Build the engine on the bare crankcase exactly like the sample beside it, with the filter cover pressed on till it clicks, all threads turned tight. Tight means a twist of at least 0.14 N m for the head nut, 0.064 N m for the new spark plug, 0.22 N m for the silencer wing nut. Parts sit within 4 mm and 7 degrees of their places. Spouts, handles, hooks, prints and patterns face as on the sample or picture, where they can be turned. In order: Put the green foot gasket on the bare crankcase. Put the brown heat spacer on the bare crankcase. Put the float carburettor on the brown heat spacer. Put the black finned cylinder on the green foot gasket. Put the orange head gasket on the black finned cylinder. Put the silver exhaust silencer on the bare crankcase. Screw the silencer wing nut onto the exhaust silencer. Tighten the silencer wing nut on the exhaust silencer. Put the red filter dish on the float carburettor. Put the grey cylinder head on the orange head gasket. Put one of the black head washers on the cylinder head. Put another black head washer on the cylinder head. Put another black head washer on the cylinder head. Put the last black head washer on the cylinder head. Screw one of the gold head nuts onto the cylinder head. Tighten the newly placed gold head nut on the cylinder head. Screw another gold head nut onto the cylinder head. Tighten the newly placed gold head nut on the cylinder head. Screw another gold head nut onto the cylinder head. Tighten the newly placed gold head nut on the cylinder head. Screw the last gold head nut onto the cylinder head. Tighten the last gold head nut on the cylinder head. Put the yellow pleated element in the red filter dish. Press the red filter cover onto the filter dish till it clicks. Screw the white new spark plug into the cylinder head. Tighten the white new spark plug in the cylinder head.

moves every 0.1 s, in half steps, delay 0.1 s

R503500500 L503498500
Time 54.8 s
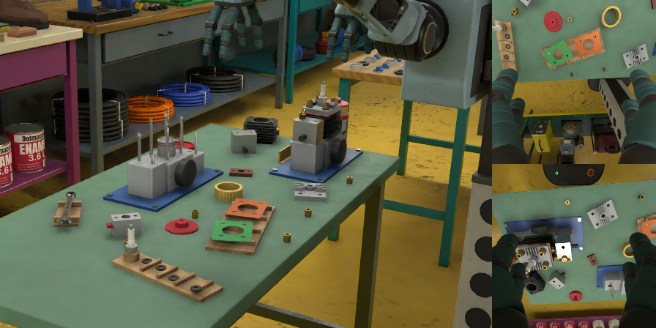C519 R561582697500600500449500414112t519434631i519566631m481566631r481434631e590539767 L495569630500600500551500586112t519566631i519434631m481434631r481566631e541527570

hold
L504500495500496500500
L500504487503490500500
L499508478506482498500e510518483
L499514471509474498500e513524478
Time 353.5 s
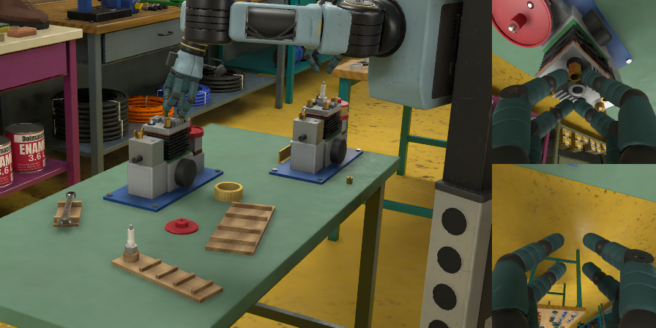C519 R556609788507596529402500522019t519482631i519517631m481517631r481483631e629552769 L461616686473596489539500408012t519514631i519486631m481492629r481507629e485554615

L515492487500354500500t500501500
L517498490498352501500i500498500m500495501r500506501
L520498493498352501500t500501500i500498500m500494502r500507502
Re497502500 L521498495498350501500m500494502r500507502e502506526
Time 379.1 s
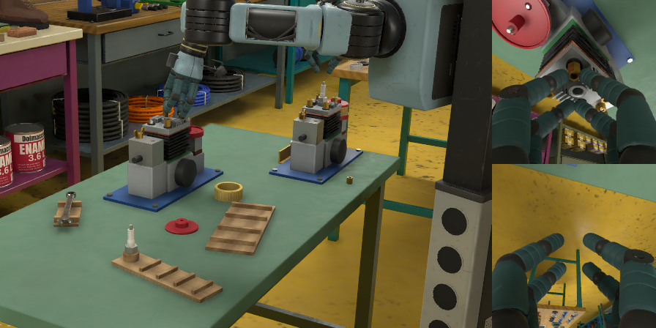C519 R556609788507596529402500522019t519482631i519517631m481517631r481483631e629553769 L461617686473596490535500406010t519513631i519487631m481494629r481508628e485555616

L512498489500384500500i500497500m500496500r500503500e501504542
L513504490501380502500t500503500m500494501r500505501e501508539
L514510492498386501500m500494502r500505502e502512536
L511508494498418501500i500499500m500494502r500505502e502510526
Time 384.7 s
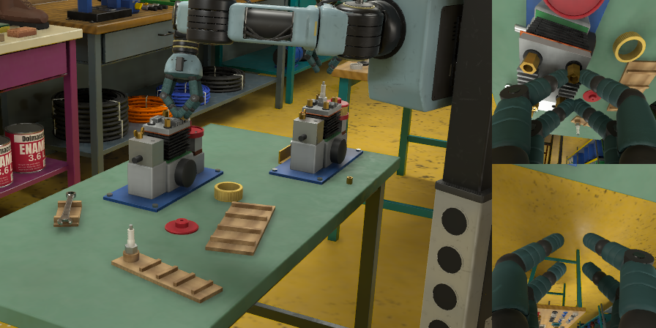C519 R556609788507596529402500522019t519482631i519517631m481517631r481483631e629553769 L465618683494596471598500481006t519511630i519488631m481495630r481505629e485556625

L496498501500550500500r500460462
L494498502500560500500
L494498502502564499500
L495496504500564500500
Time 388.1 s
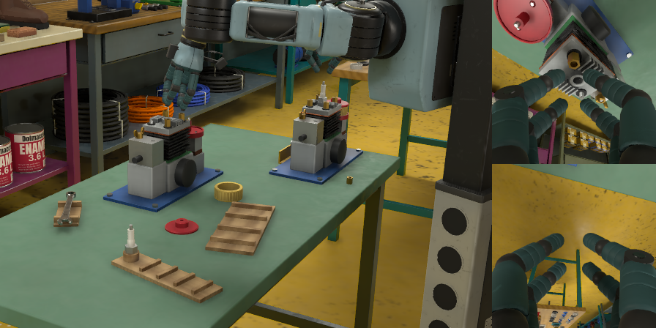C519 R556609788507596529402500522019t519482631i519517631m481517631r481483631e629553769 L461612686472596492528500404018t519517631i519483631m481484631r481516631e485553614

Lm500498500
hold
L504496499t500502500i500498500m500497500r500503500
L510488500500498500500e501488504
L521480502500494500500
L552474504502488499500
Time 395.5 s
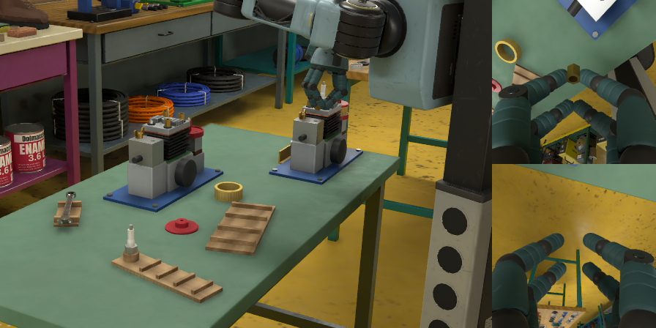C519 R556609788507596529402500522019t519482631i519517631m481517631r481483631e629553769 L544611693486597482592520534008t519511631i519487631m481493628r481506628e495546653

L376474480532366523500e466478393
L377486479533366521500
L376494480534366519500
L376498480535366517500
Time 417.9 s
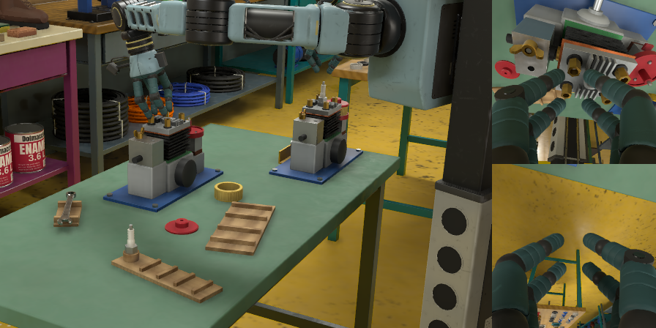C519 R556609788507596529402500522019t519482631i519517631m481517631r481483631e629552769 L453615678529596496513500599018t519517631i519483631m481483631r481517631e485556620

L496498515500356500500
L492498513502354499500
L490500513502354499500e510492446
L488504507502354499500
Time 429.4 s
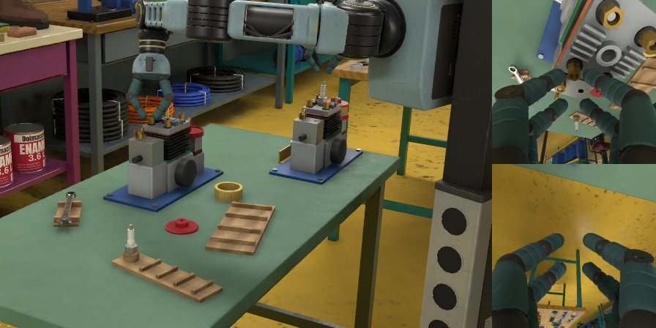C519 R556609788507596529402500522019t519482631i519517631m481517631r481483631e629553769 L449617675502596471600500505018t519517631i519483631m481484631r481515631e485555624

hold
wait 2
L500498497500502500500t500495500i500506500m500504500r500496500
L500498497500504500500
Lt500495500r500496500
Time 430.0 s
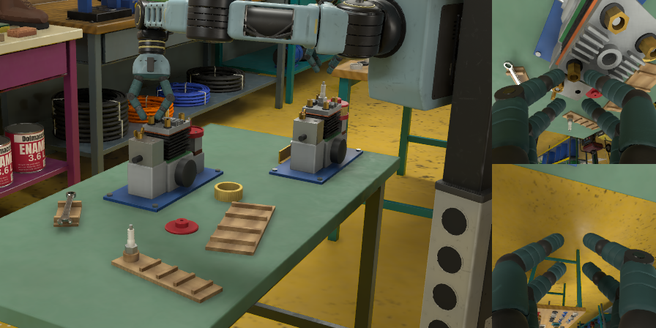C519 R556609788507596529402500522019t519482631i519517631m481517631r481483631e629553769 L449617675502596470600500506014t518515631i519485631m481484631r481516631e485555624

L503498498500504500500t500499500i500501500r500498500
L503498498500504500500t500497499i500505498m500504499r500496499
L502498499500512500500t500494497i500511495m500508497r500492497
L496498498501546502500t500492496i500514493m500511495r500489495e500490493
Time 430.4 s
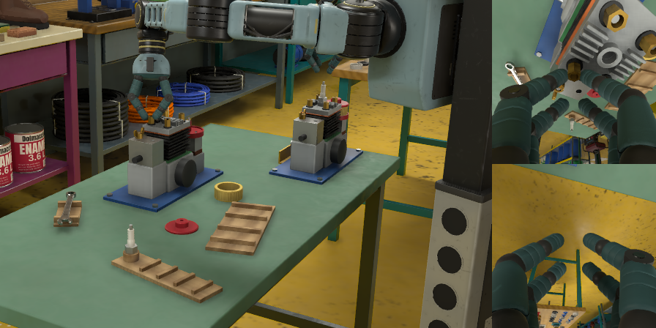C519 R556609788507596529402500522019t519482631i519517631m481517631r481483631e629553769 L449617675501596470600500504010t518513631i519487631m481488630r481512630e485555624

L492498499503584500500i500513494
L488498501502612499500t500491497i500513495m500506497r500494497
L490498503500624500500m500505498
L492496509500626500500
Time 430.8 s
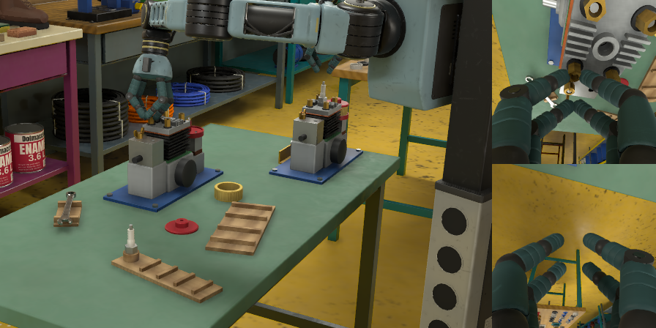C519 R556609788507596529402500522019t519482631i519517631m481517631r481483631e629552769 L447617675490596473594500466008t518513630i519488631m481494628r481506628e485553621

L493498510500620500500
L496498508500586500500
L500498503500548500500
hold
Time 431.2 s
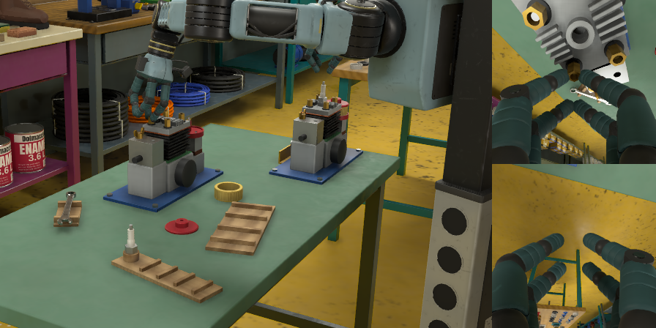C519 R556609788507596529402500522019t519482631i519517631m481517631r481483631e629553769 L445617677475596486549500413008t518512631i519488631m481494628r481506628e485553613

hold
hold
hold
L503494498500494500500t500496498i500507497m500503499r500497499
L503492498500482500500t500501500i500501500m500499500r500499500
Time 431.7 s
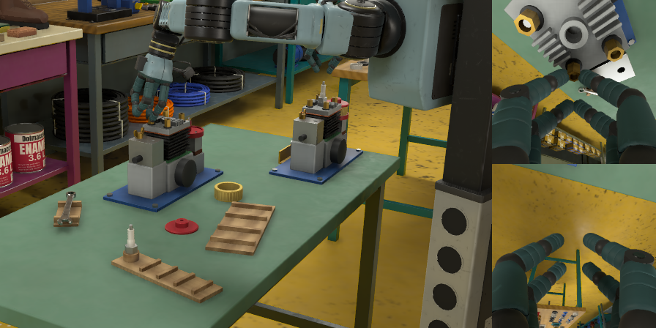C519 R556609788507596529402500522019t519482631i519517631m481517631r481483631e629553769 L445617677474596487546500411008t518512631i519488631m481494628r481506628e485553613

L505488494500442500500t500502500i500498500m500498500r500502500
L509486488500402500500t500504500i500496500m500496500r500504500
L513490488500372500500e499496553
L517496490498360501500i500497500m500496501r500504501
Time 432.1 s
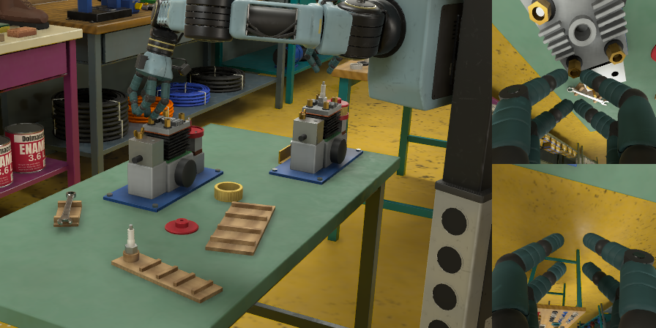C519 R556609788507595529402500522019t519482631i519517631m481517631r481483631e629552769 L445616676479596481568500426012t518514631i519486631m481492628r481508628e485553616

L520498493498356501500m500495502r500505502
L520498497498356501500t500501500m500495502r500506502
L521498502500356500500m500495502
L521498505500356500500r500504501
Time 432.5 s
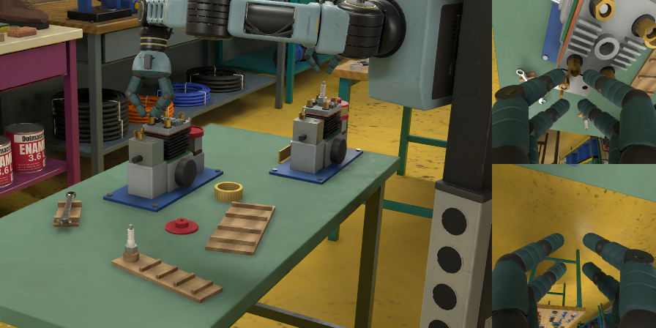C519 R556609788507596529402500522019t519482631i519517631m481517631r481483631e629553769 L449616675503596471600500510018t518517631i519483631m481486630r481514630e485554624

L518498507500354500500m500497501
L516498511500354500500r500502501
L514500512500354500500
L511498514500356500500e499504471
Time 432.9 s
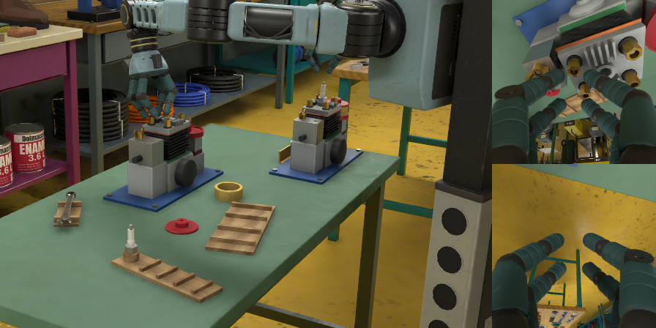C519 R556609788507596529402500522019t519482631i519517631m481517631r481483631e629553769 L452616677524596483559500581018t518517631i519483631m481483631r481517631e485556623

L506498515500356500500e499500458
L502498516500356500500e500498450
L499498516500354500500e501496444
L493498515502354499500
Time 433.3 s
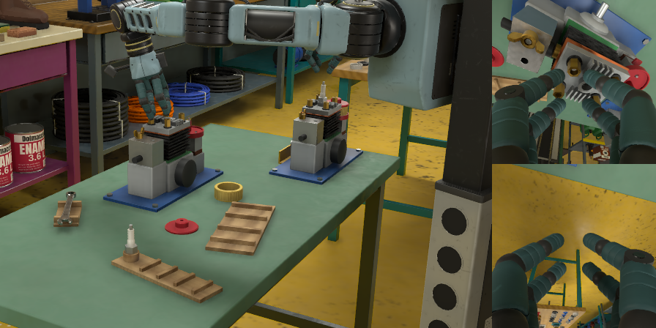C519 R556609788507596529402500522019t519482631i519517631m481517631r481483631e629553769 L453616680528596503490500599018t518517631i519483631m481483631r481517631e485556617

L492498513502354499500
L490498510502354499500
L488500507502354499500
L487502502502362499500
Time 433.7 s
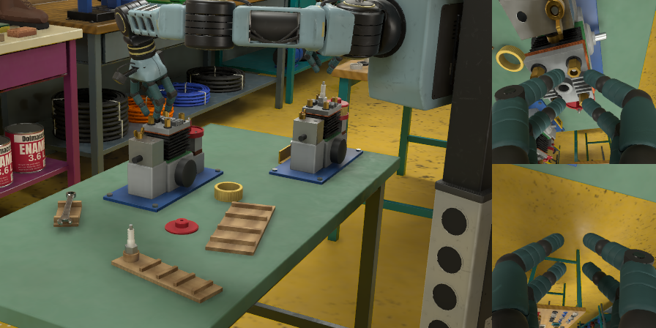C519 R556609788507596529403500522019t519482631i519517631m481517631r481483631e629552769 L451616682516596523419500558018t518517631i519483631m481483631r481517631e486555606

L490508500502402499500
L497512500
L500510500
L502506499
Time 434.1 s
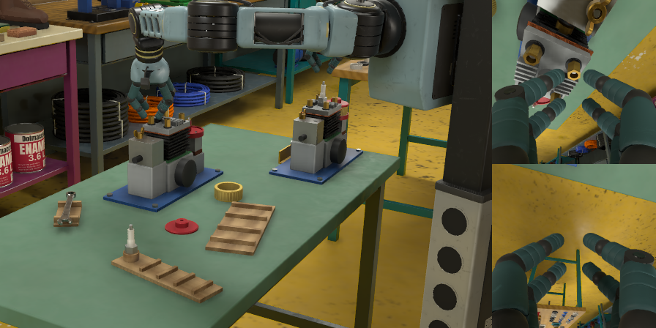C519 R556609788507596529402500522019t519482631i519517631m481517631r481483631e629552769 L449617683500596529400500500018t518517631i519483631m481483631r481517631e487555601

L502502499500498500500
hold
hold
hold
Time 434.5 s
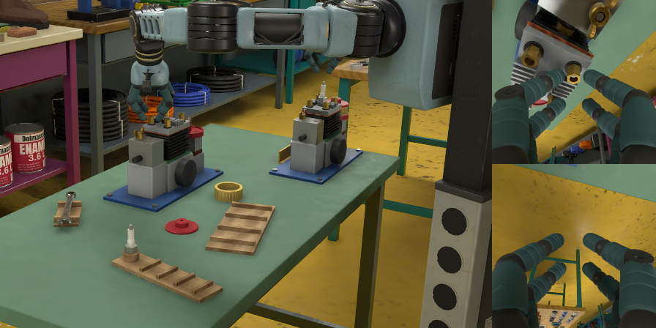C519 R556609788507596529402500522019t519482631i519517631m481517631r481483631e629552769 L449618683499596529400500497018t518517631i519483631m481483631r481517631e487556601

L503498500500502500500t500496500i500506500m500505500r500495500
L503498500500504500500
Lt500496500i500506500r500495500
L504498499501504502500t500496500m500505500r500495500
Lt500501500i500501499m500505500r500495500
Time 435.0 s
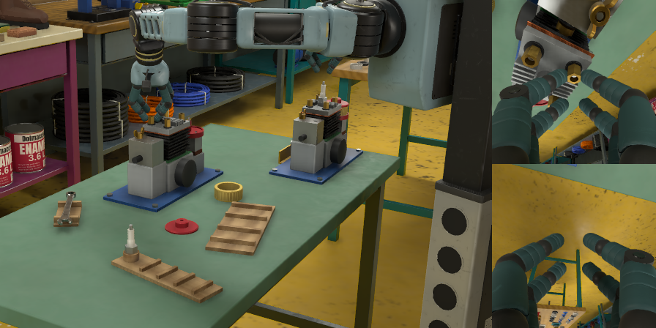C519 R556609788507596529402500522019t519482631i519517631m481517631r481483631e629552769 L449618683500596529400500499011t518514631i519487632m481487631r481513631e487556601

Lt500501500m500505500r500495500
L503498500500504500500m500505500r500495500
L503498500500506500500m500505500r500495500
L503498500500508500500t500493498i500511496m500509496r500491496
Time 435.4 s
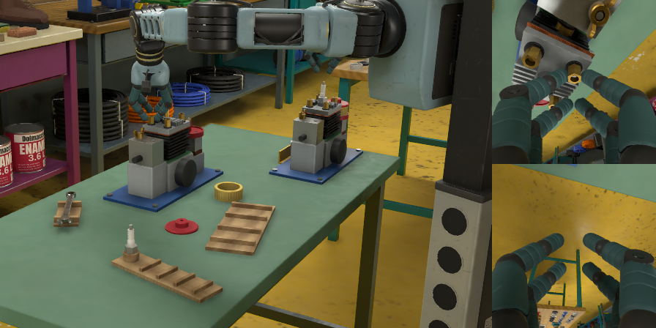C519 R556609788507596529402500522019t519482631i519517631m481517631r481483631e629552769 L449618683500595530400500500012t518515631i519487631m481492631r481508631e487556600

L503498498500510500500t500480490i500530483m500527482r500473482
L503498498500514500500t500470481i500543466m500539465r500460464
L504498499500522500500t500469478i500545460m500541460r500459459
L508496497500540500500t500469479r500459460
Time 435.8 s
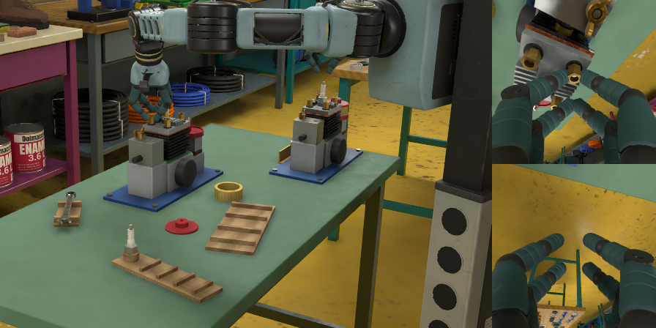C519 R556609788507596529402500522019t519482631i519517631m481517631r481483631e629552769 L449618683502595530400500507006t518511630i519489631m481495630r481505630e487556601

L510496497498558501500t500470480i500545460m500540461
L512496496498572501500
L512496496498578501500
L511496494500578500500e493498535
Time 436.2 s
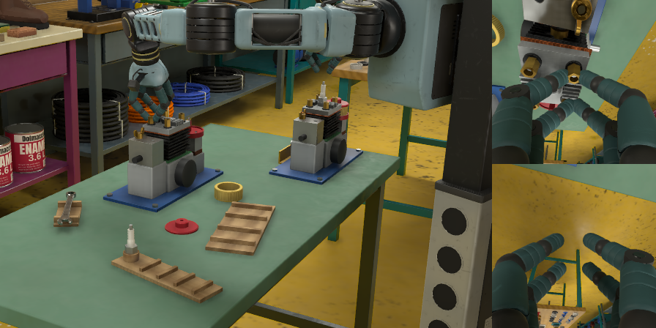C519 R556609788507596529402500522019t519482631i519517631m481517631r481483631e629552769 L450618683512596527408500539006t518511629i519489631m481496630r481504630e486557605

L510496493501578502500
L510496493501572502500
L508496491501564502500
L507496492500554500500
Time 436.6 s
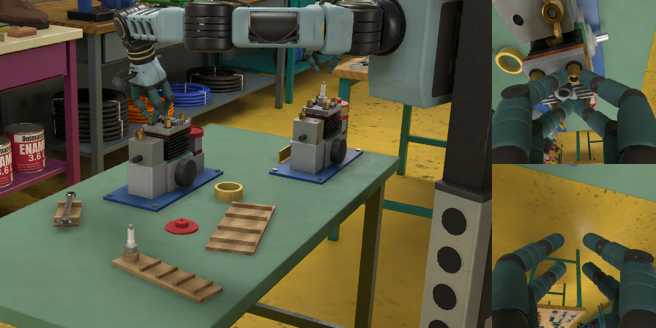C519 R556609788507596529402500522019t519482631i519517631m481517631r481483631e629552769 L452618682521596521430500571006t519511629i519489631m481496630r481504630e485557609

L505496494500546500500
L505496494498542501500
L505496494500538503500
L504496495500536503500
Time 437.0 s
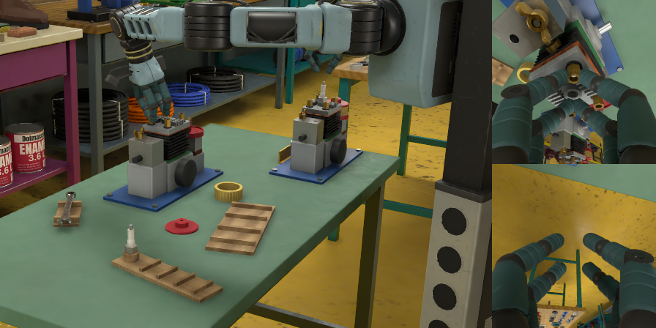C519 R556609788507596529402500522019t519482631i519517631m481517631r481483631e629552769 L452618681527595514453500588006t519511629i519489631m481496630r481504630e485557613

L504496495501530502500
L502496496500522500500
L502496496t499471481
hold
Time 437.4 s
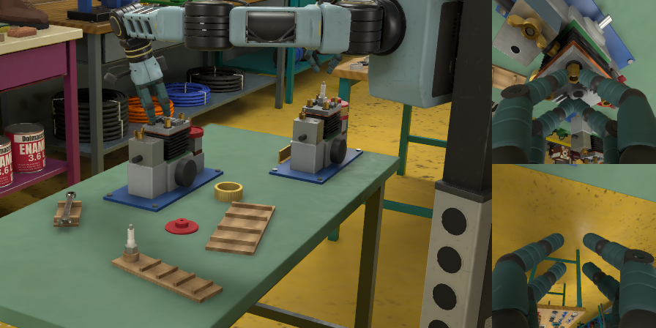C519 R556609788507596529402500522019t519482631i519517631m481517631r481483631e629552769 L453618680528596509470500595006t519511629i519489631m481496630r481504630e485557615

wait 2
Lt499484492i500528484m500524484r500475484
Lt499500500i500499500m500499500r500499500
Lt500502500i500498500m500498500r500502500
Lt500504500i500496500m500496500r500504500
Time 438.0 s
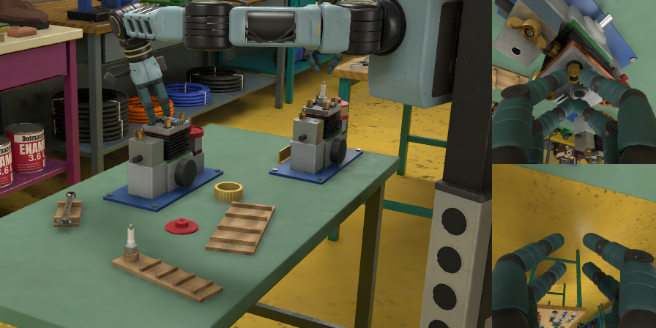C519 R556609788507596529402500522019t519482631i519517631m481517631r481483631e629552769 L453618680529595508472500596008t520512630i519488631m481494630r481505630e485557616

Li500497499r500504499
hold
Lt500502500
Li500499500m500499500r500501500
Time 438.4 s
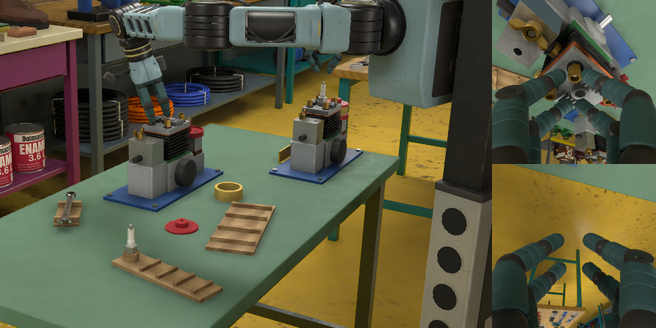C519 R556609788507596529402500522019t519482631i519517631m481517631r481483631e629552769 L453618680528596508472500596015t520515629i519484630m481491630r481510630e485557615

L503492500t500502500
L503480500
L503470500m500498500r500501500
L503464498t500499501m500494501r500506501
L503468498t499499501m500494501r500507501
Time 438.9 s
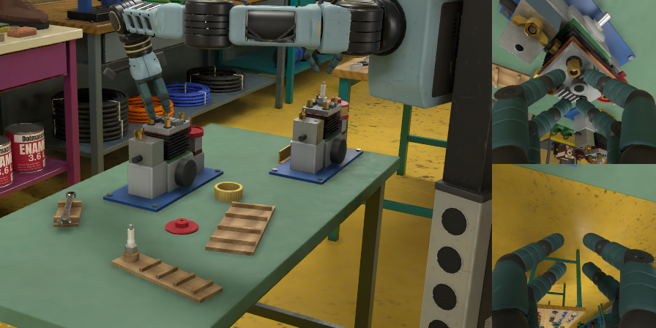C519 R556609788507596529402500522019t519482631i519517631m481517631r481483631e629552769 L453615680528596508472500596017t520517629i519484631m481489630r481510630e485556615

Lm500494501
Lt499501501
Li500499500
Lr500501500
hold
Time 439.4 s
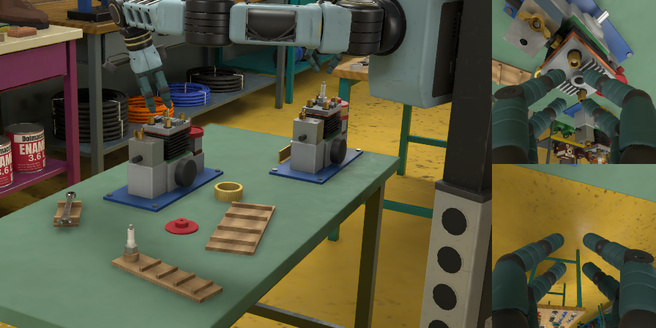C519 R556609788507596529403500522019t519482631i519517631m481517631r481483631e629552769 L453612680528596508472500596018t518517631i519483631m481483631r481517631e485555615

L504496499t500506500i500494500m500494500r500507500
L508486497501500502500t500518500i500482500m500482500r500518500
L516476495500500503500t500523500i500477500m500477500r500523500
L542470489499500508500i500481500
L576472481496502515500
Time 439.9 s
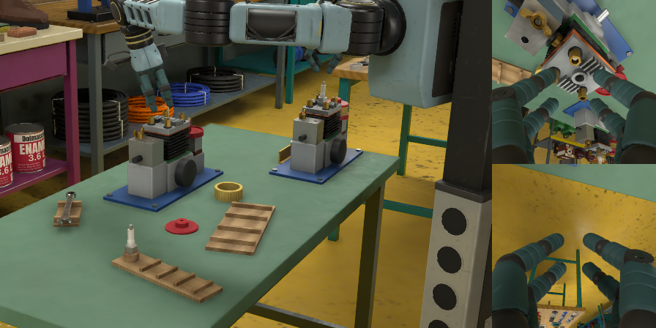C519 R556609788507596529402500522019t519482631i519517631m481517631r481483631e629552769 L453610680528596508472500596045t518532631i519470631m481470632r481530631e485555614

L611486472494502522500
L634504466493504525500
L643532464493504525500
L638558468492504523500e518506450
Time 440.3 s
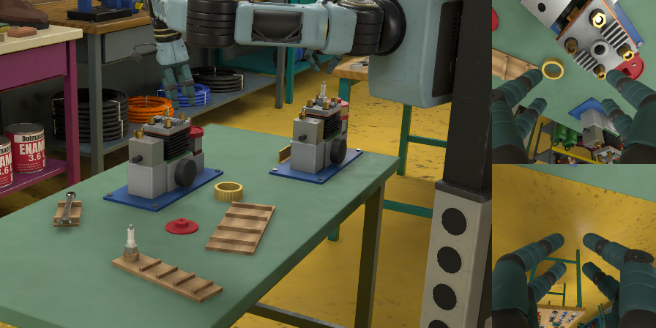C519 R556609788507596529403500522019t519482631i519517631m481517631r481483631e629552769 L471608675514599505473499596065t518541631i519460631m481460631r481540631e488554598

L619590472493504520500
L595614477493504515500
L569634482497502510500
L548642487499502506500
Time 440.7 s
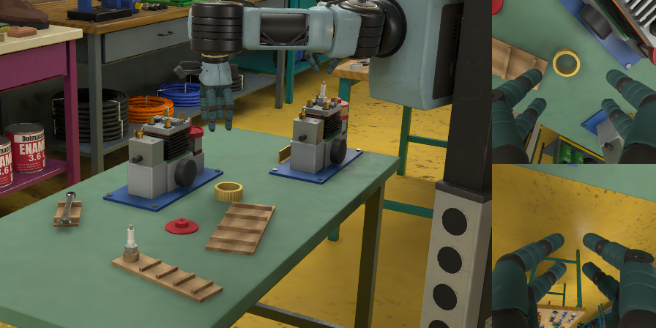C519 R556609788507596529403500522019t519482631i519517631m481517631r481483631e629553769 L488621671503600501475500597065t518541631i519459631m481460631r481541631e489555594

L531634492
L519618496500500503500
L510590497
L506562498
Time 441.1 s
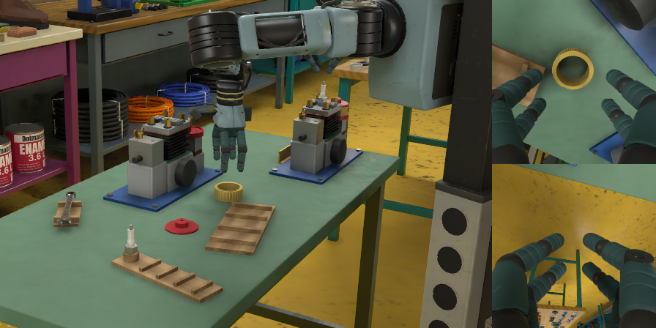C519 R556609788507596529402500522019t519482631i519517631m481517631r481483631e629552769 L494646669500600500476500597066t518541631i519459631m481460631r481541631e488563599

L503534498e497506512
hold
hold
hold
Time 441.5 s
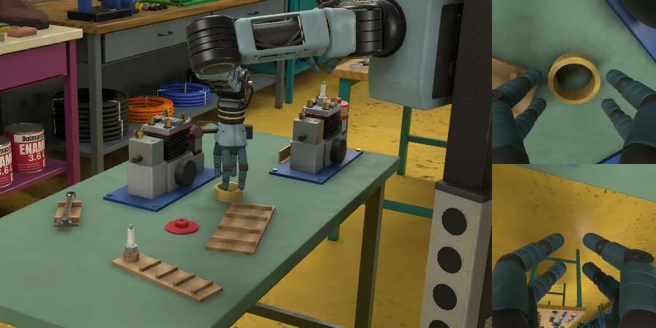C519 R556609788507596529402500522019t519482631i519517631m481517631r481483631e629552769 L494652669500600500476500597066t518541631i519459631m481460631r481541631e487564600

L500498500
hold
L500502500
L500508500
L500518497
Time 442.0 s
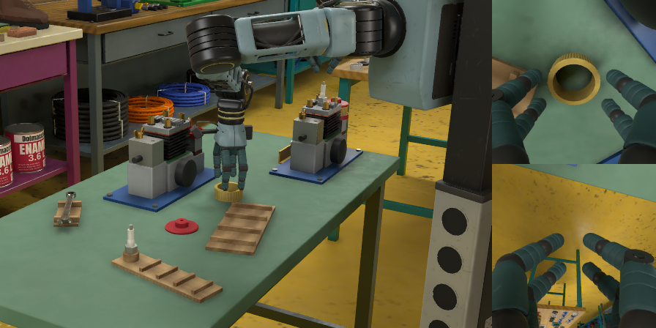C519 R556609788507596529402500522019t519482631i519517631m481517631r481483631e629552769 L494652669500600500475500597066t518541631i519459631m481460631r481541631e487564600

L502526499
L502528499
L502524499
L502516499
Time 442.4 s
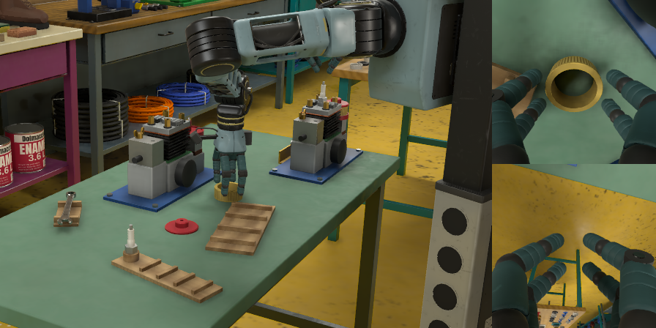C519 R556609788507596529402500522019t519482631i519517631m481517631r481483631e629552769 L494656669500600500475500597066t518541631i519459631m481460631r481541631e487565601

hold
hold
L502500499
hold
